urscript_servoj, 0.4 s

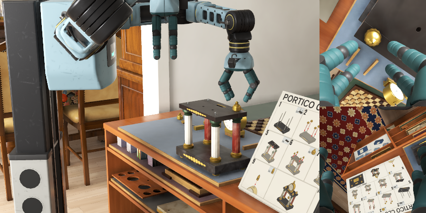R joints 130 73 -87 137 130 -108 -20, 269 -232 424, 0 0 -100, 0 100 0, 112, tips 19 -66 131, 19 66 131, -19 66 131, -19 -66 131. L joints 93 30 -95 94 -88 86 -139, 484 91 233, 0 0 -100, -92 39 0, 37, tips 18 26 131, 19 -27 131, -19 -26 131, -19 26 131. Torso joints 754. Base. Camera 276 -1463 603, -2 97 -25, 100 1 -2
servoj([2.2763, 1.2773, -1.5218, 2.3847, 2.2633, -1.8920, -0.3412]) # right
rq_move(0) # right
set_thumb([0.019, -0.066, 0.131]) # right
set_index([0.019, 0.066, 0.131]) # right
set_middle([-0.019, 0.066, 0.131]) # right
set_ring([-0.019, -0.066, 0.131]) # right
servoj([1.6251, 0.5292, -1.6597, 1.6457, -1.5346, 1.5062, -2.4324]) # left
rq_move(171) # left
set_thumb([0.018, 0.026, 0.131]) # left
set_index([0.019, -0.027, 0.131]) # left
set_middle([-0.019, -0.026, 0.131]) # left
set_ring([-0.019, 0.026, 0.131]) # left
set_torso([0.754])
set_base([0.000, 0.000, 0.0000])

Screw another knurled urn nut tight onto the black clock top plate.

servoj([2.2392, 1.2719, -1.4773, 2.3795, 2.2651, -1.9033, -0.3323]) # right
servoj([1.7486, 0.7199, -1.6153, 1.7190, -1.4303, 1.6214, -2.3400]) # left
set_thumb([0.018, 0.027, 0.130]) # left
set_middle([-0.019, -0.027, 0.131]) # left
set_torso([0.752])
